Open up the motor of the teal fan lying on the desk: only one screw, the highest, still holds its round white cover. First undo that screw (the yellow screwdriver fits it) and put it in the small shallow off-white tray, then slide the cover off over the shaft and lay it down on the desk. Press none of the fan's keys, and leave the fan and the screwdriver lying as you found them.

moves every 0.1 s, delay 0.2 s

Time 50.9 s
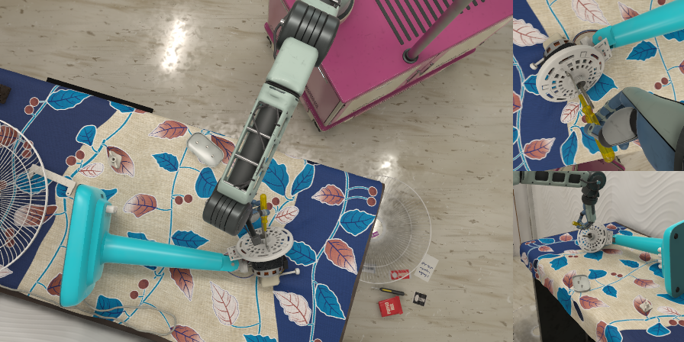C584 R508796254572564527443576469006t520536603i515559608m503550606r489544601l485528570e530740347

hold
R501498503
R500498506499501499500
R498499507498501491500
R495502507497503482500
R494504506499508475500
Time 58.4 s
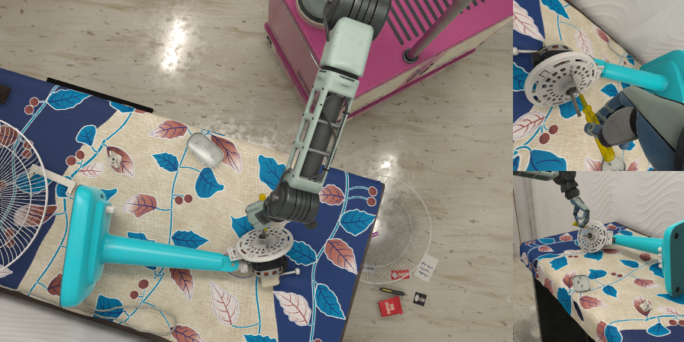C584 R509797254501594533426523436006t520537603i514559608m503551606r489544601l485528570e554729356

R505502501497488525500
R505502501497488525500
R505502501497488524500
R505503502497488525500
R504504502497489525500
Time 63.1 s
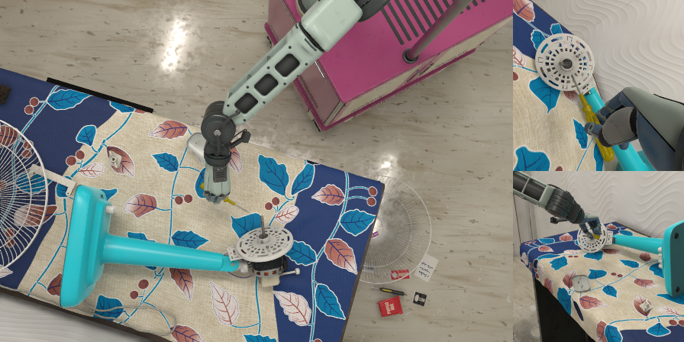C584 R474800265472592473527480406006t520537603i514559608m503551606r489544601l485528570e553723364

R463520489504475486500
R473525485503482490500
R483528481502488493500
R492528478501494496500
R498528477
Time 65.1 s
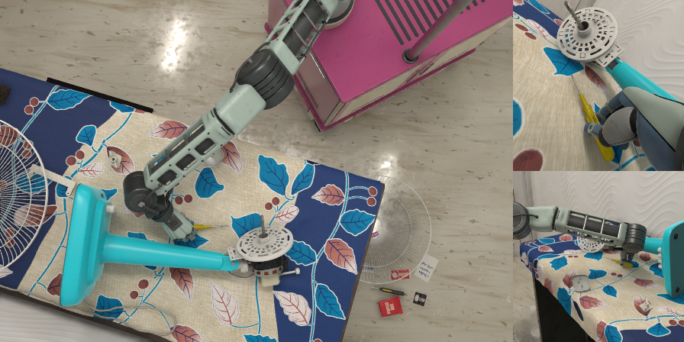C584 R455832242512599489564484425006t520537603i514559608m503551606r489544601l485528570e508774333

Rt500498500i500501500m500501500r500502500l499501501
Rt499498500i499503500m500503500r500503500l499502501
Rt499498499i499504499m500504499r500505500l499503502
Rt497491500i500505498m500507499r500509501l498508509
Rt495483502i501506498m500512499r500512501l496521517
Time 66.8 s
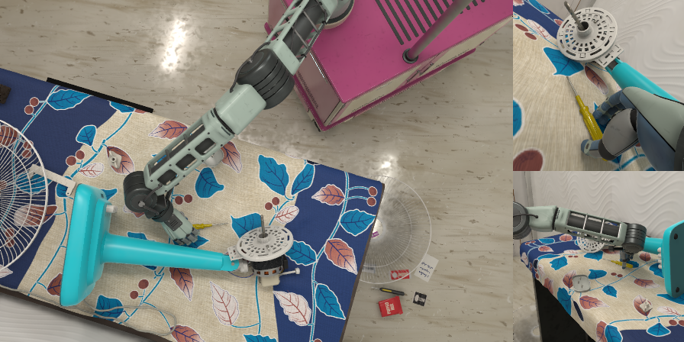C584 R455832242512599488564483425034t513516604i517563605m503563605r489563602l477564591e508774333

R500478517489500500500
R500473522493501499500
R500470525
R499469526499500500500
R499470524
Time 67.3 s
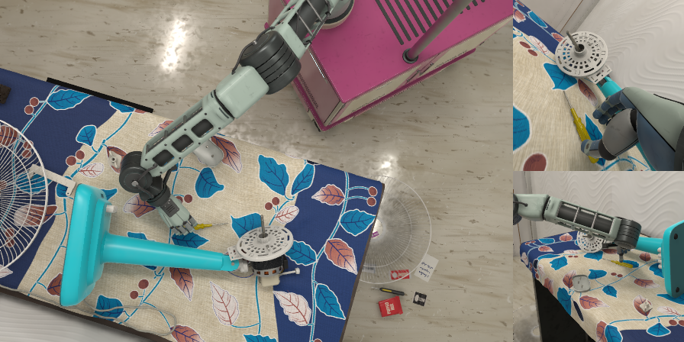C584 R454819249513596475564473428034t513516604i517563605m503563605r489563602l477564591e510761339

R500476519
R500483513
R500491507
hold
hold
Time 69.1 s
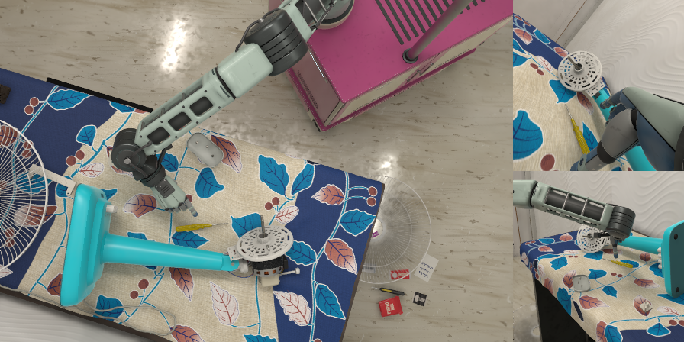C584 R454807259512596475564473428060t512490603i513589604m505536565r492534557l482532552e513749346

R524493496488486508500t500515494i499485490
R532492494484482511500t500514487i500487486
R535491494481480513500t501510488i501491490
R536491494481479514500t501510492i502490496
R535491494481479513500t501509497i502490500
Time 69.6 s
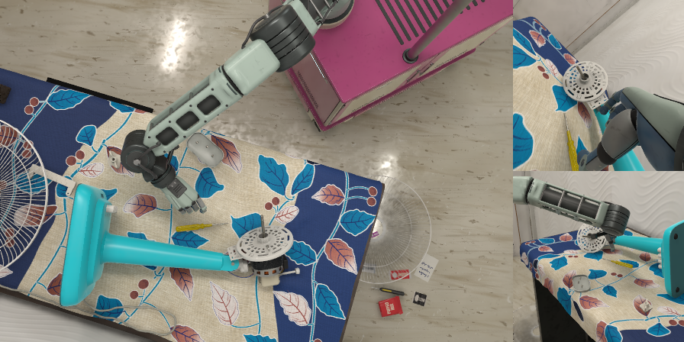C584 R462805257508592462578471445036t513505598i512571595m505536563r492534556l482533550e518745347

R535491494481478513500t501512499i501488500
R535492494481479513500t501510500
R536491493481479513500
R535492493481478514500t500504500i500497500
R535492493481478514500i500499500e514495500
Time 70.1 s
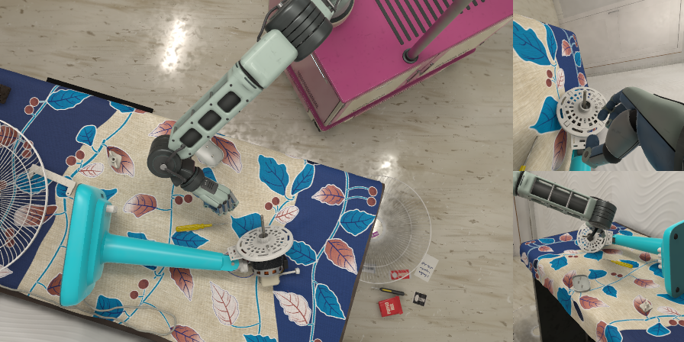C584 R481800253507575434598482490013t514520591i514556592m505536563r492534556l482533550e526738351

R534492493481479513500t500499498i501494498m500500499r500500499
R534494491482479513500t500498500i500499500m500501500
R531497488483481512500t500502499i500497499
R526504484487485509500t501510497i501492497m500500498r500500498l501501498
R517512480492491505500t500502500i500499500m500500501r500500501l501500500
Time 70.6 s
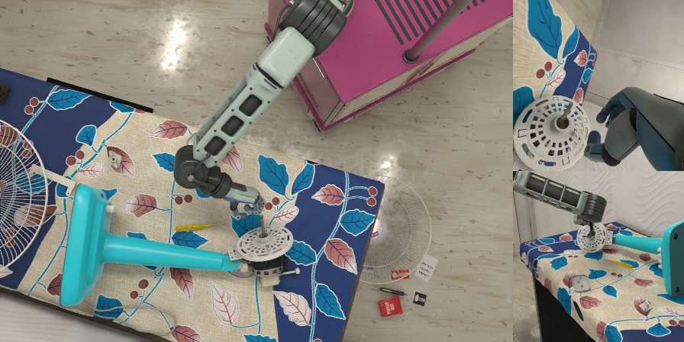C584 R499796249520554418596508528008t514524590i515552591m505536562r492534555l482533550e532735352

R510518478t501506498i501495498m500500499r500500499l500500499
R507519478499499501500t500497502i499505502m500500501r500500501l500500501
R505518481
R504515484i499505502
R502508491
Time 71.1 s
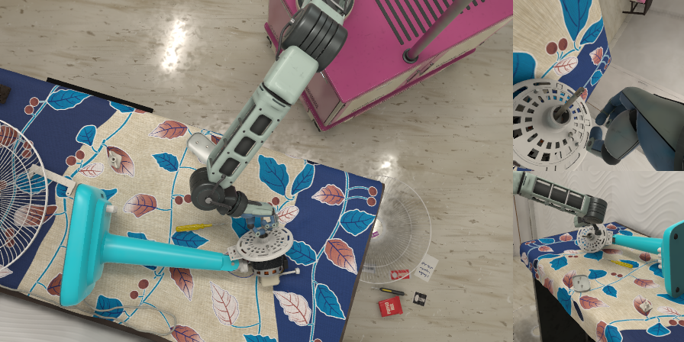C584 R510803237530543415587525543000t515530589i516548590m505537562r492534555l482533549e533742344

hold
hold
R499501497
R498503492
R499504492
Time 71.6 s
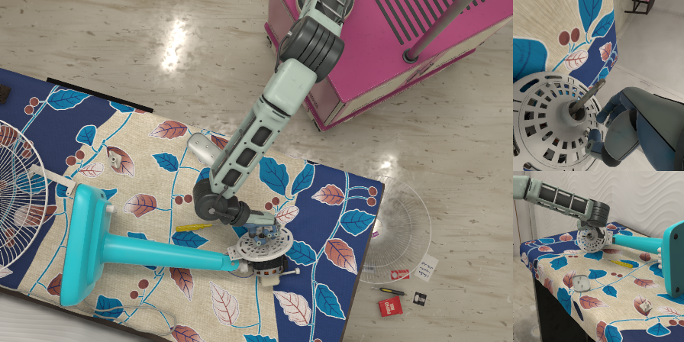C584 R511808232530543415587525543006t515526590i515552592m505536562r492534555l482533550e532746341

R500502494
R501501494
R501502495
R501501498
hold
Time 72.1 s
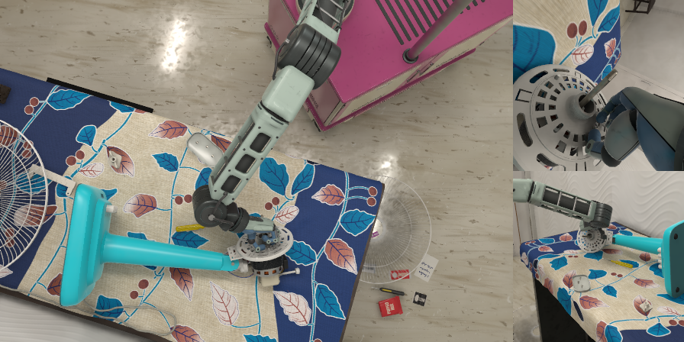C584 R510810228530543415587525543006t515526590i515552592m505536562r492534555l482533550e531750338

hold
Rt500505501i500495500
hold
Ri501495500
Rt501498501i501494500
hold
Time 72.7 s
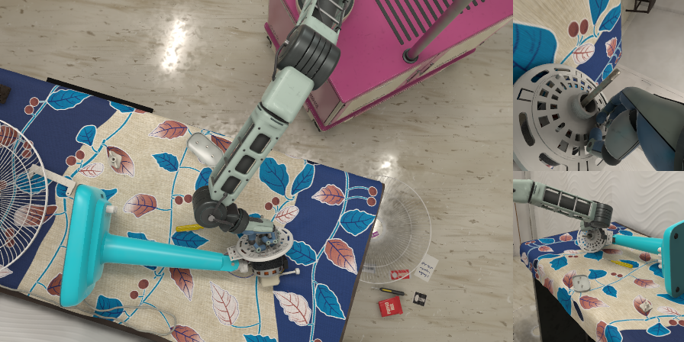C584 R510810228530542415587525543003t514529590i515552592m505536562r492534555l482533550e531750338

Ri501494499
Ri501493498
Rt500502499i500496497
Rt501504498i501497497m500500498r500500498l500500498
Rm500500497
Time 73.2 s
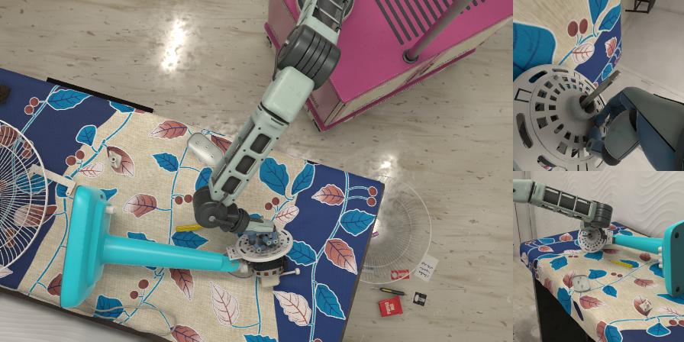C584 R510810228530542415587525543001t515528590i515548593m505536562r492534555l482533550e531750338

Rt501504499i500497499r500500497l501500498
Rm500500497l501500498
hold
Rt501503500m500500497r500500498l500500498
hold
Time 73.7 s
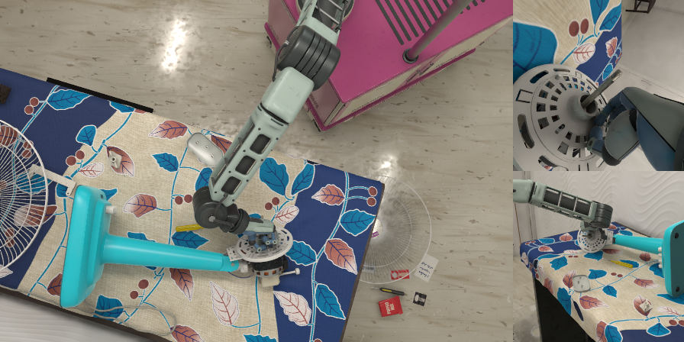C584 R510810228530543415587525543000t514530589i516546591m505536559r492534552l482533547e531751338

R501498503
R500496509m500501498r500501498l500501498
R500493514
R499492516l500501499
R498492514t500504498i501496498
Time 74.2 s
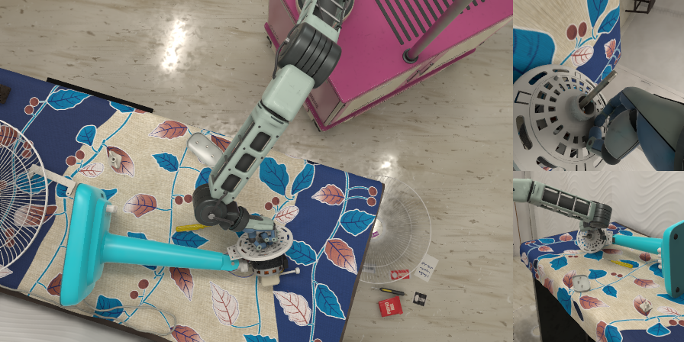C584 R510810230530543415587525543000t515530591i516546592m505537555r492534550l482534545e531749339

Ri501497499r500501500
Rt500502499r500501499
R501498501t500502499
Rt500503499i500497499
hold
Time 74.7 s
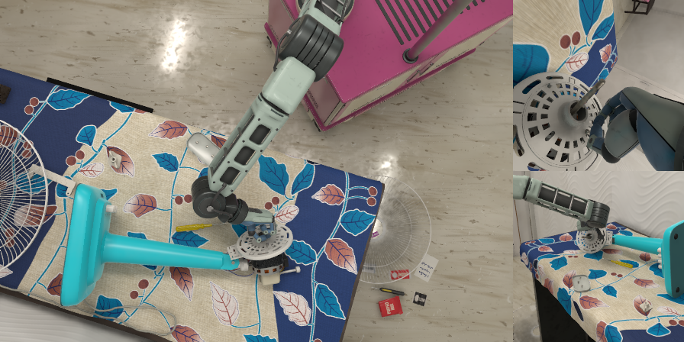C584 R510808234530543415587525543000t515533589i517542590m505537554r492535549l482534544e532746341

R500498503t500501500i500499500
R496492510m500500501r500500501
R492486519500501499500t500502500m500500502l500500501e502489510
R493489516i500498499r500499502
R498495507
Rl501499501
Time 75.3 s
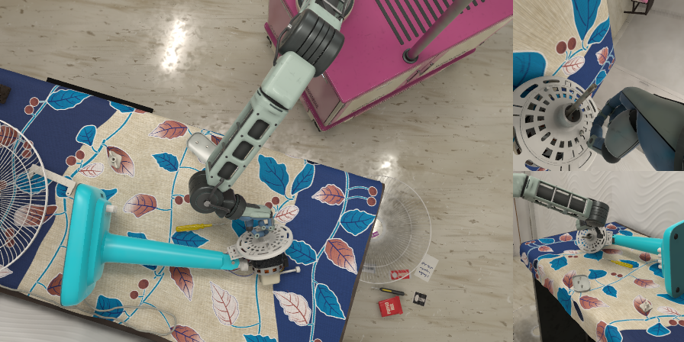C584 R508806237530542415587525543000t515533590i517542591m505537555r492535549l482534544e532743344

Rm500500501
Rt500501501i500500502m500499502
Rt500494507i498511510m500499512r500499504l500500501
Rt499478514i498528515m499509532r499500526l502497513
Rt498465513i501541511m497534545r497522547l500505534
Rt499466507i503533504m497552536r495550546l496532543
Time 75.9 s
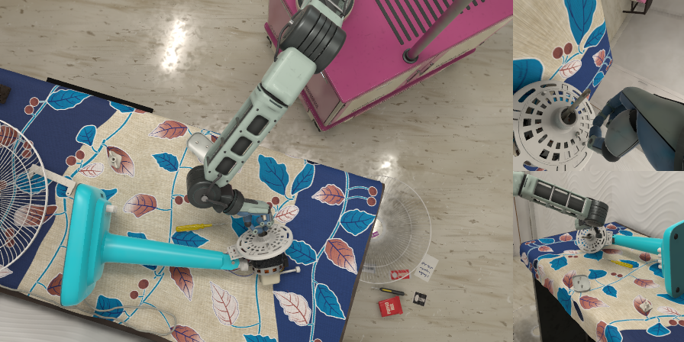C584 R507804239530542415587524543000t515532592i516545595m505536560r492534551l482533546e533742345

Rt499476500i502517498m499544517r498556526l492556527
Ri502508498r500532507l495545509
Rm501509499r502513499l497526495
Rt500498499r501506499l500510496
Rt500501500i500498500m500500499r500503499l500500501
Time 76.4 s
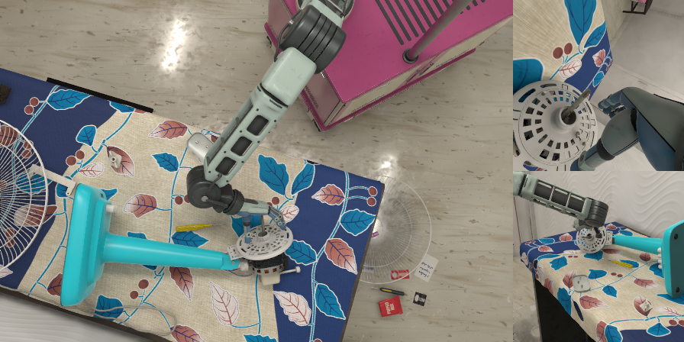C584 R507804239530542415587524543081t513492604i517586605m503586606r489584603l477578590e533742345

R497494506t500513501i500488501m500490500r500492499l500482505
R491488515501502499500t499516501i500485501m500488500r500489499l500493503
R485487519504507495500t499514500i500487500m500487500r500489500l500495502
R480490517509513490500t500512500i500488500m500488500r500488500l500493500
R478495513513518487500t500513500i500488500m500488500r500488500
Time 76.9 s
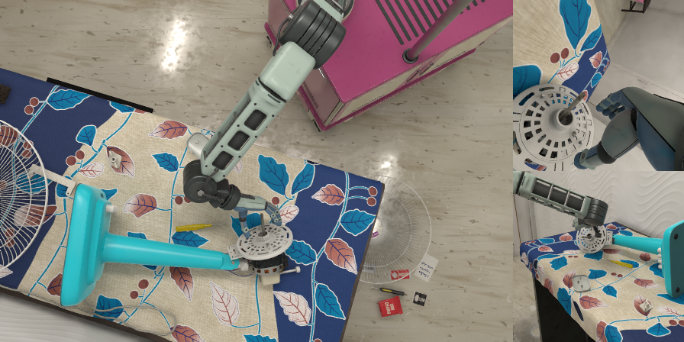C584 R504801243528543414589522540062t513503605i518576605m503579605r490579602l477575591e532740347

R478499509515520485500t500508500i500489500m500488500r500488500
R478501507515521484500t500505500i500495500m500495500r500495500l500495500
R479501506515521484500t500503500i500497500m500495500r500495500l500496500
R478501506515522484500i500498500m500499500r500496500
R478501506515521484500t501514497i500492499m500496499
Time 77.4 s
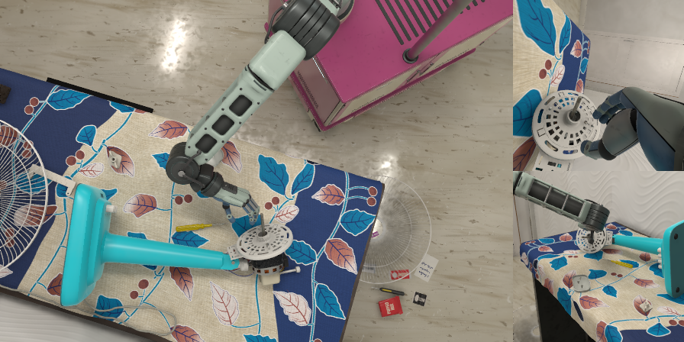C584 R491801249513559420599490508035t513516604i517562605m503564605r490565602l476565591e529737351

R478501506515521485500t500505499i500497499m500498499
R478501506515521485500t501515496i500492498m500494499
R478501506515522484500t500494502i500504501m500500501
R478502506515521484500t500493502e500502498
R477502506515521484500
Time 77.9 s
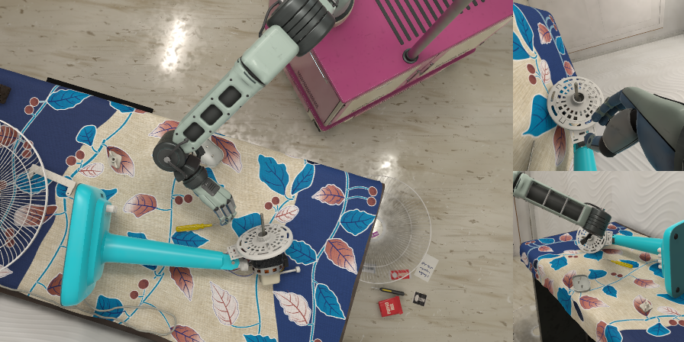C584 R480803252504576435588467467020t513525603i517556604m503560604r490561602l476563591e526737353

R477502505515522485500
R477501505515522485500
R477502505515521484500
R477504504515521484500
R477507502516522484500
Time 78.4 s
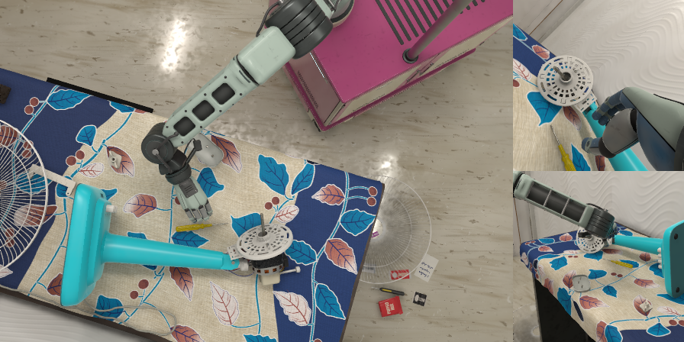C584 R467805255508590457554460426029t513519605i517560606m503561605r490561602l476563591e525738352

R481513496513518487500
R487521489509513491500
R494524485506508494500
R499520485
R501513490500501500500
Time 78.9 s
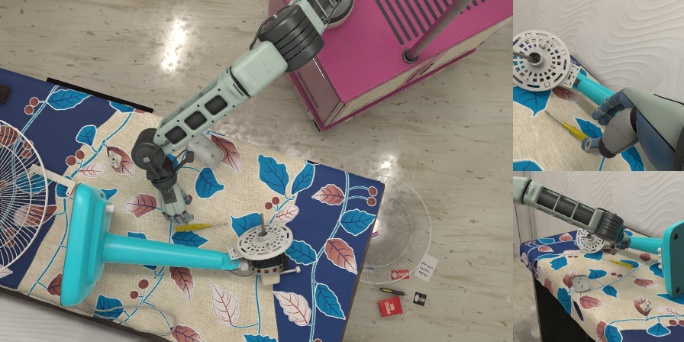C584 R456813253521595477514473405030t513519605i517560606m503561605r490561602l476563591e521745346

hold
hold
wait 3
R501499500
hold
R501499500
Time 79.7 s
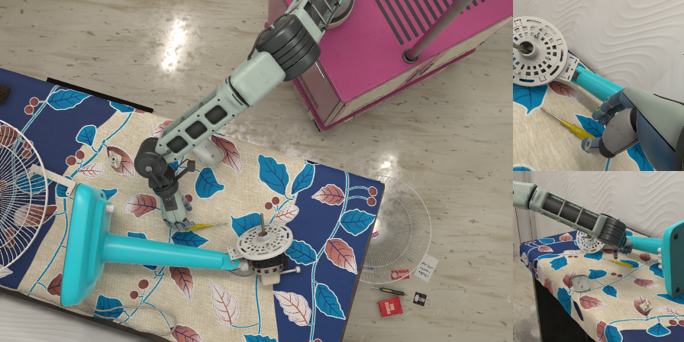C584 R456818249522595477512474404030t513519605i517560606m503561605r490561602l476563591e520749343

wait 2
R501507495
R500515490
R500518488501500500500
R500516488503500501500
R501513490505500501500
R502511491506500501500
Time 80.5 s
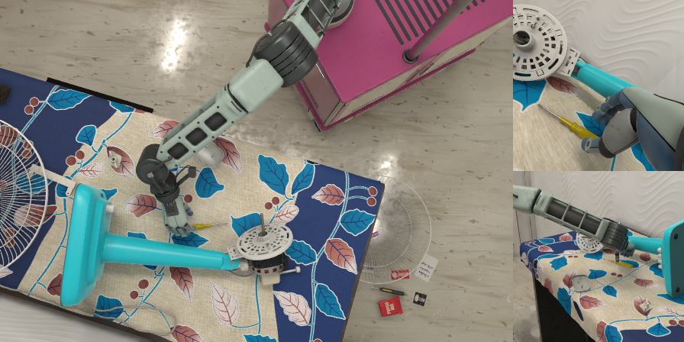C584 R456824245522595478512475404030t513519605i517560606m503561605r490561602l476563591e519754340

R501509494507500501500
R501508497508500501500
R500507500507500501500
R501507500506500501500
R501505500504500501500
